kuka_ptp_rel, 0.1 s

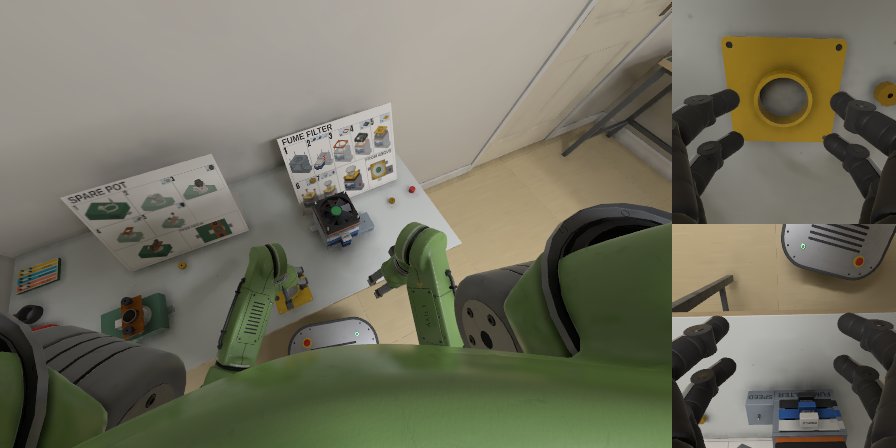R joints -3 -57 42 126 122 145 20, 232 -190 179, 1 0 -100, -26 97 0, 79, tips 18 -48 147, 18 47 146, -18 48 147, -18 -48 147. L joints -23 -43 42 97 140 118 87, 289 111 69, 0 0 -100, -25 97 0, 66, tips 18 41 147, 18 -41 146, -18 -40 146, -18 41 147. Torso joints 810. Base. Camera 92 -11 856, 44 -7 -89, -17 -99 0

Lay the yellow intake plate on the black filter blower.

R: GRIP(79.6)
L: PTP_REL {A1 0.00, A2 0.41, A3 -0.62, A4 -0.36, A5 0.47, A6 -0.85, A7 0.47}
